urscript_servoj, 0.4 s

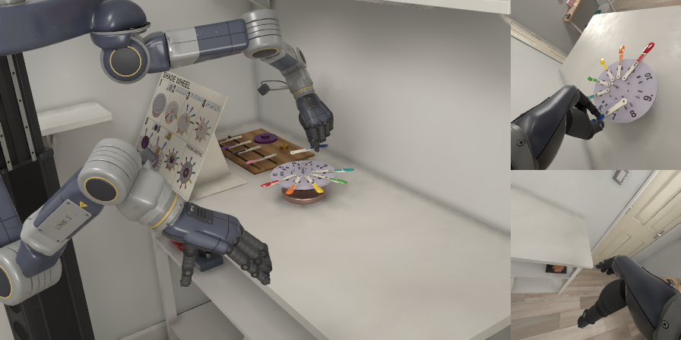R joints 2 42 -9 87 31 -92 -19, 568 -68 1009, 1 13 -99, 77 63 9, 96, tips 15 -12 123, 21 106 124, 4 106 125, -13 107 122, -28 104 102. L joints 50 91 120 60 100 88 31, 290 643 909, 4 16 -99, -84 54 6, 0, tips 15 -35 124, 16 -56 126, 6 -43 67, -10 -40 59, -21 -39 55. Torso joints 616. Base. Camera 1067 -600 1496, -57 71 -41, 80 60 -7
servoj([0.0369, 0.7410, -0.1637, 1.5172, 0.5461, -1.6054, -0.3378]) # right
rq_move(0) # right
set_thumb([0.015, -0.012, 0.123]) # right
set_index([0.021, 0.106, 0.124]) # right
set_middle([0.004, 0.106, 0.125]) # right
set_ring([-0.013, 0.107, 0.122]) # right
set_little([-0.028, 0.104, 0.102]) # right
servoj([0.8735, 1.5954, 2.0875, 1.0520, 1.7516, 1.5390, 0.5426]) # left
rq_move(255) # left
set_thumb([0.015, -0.035, 0.124]) # left
set_index([0.016, -0.056, 0.126]) # left
set_middle([0.006, -0.043, 0.067]) # left
set_ring([-0.010, -0.040, 0.059]) # left
set_little([-0.021, -0.039, 0.055]) # left
set_torso([0.616])
set_base([0.000, 0.000, 0.0000])

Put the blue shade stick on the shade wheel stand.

servoj([0.0369, 0.7408, -0.1637, 1.5180, 0.5461, -1.6057, -0.3375]) # right
servoj([0.8287, 1.6009, 2.1507, 1.0736, 1.8607, 1.4004, 0.7324]) # left
set_thumb([0.016, -0.041, 0.123]) # left
set_index([0.017, -0.050, 0.124]) # left
set_middle([0.006, -0.043, 0.068]) # left
set_little([-0.021, -0.039, 0.054]) # left
set_base([0.000, 0.000, 0.0001])
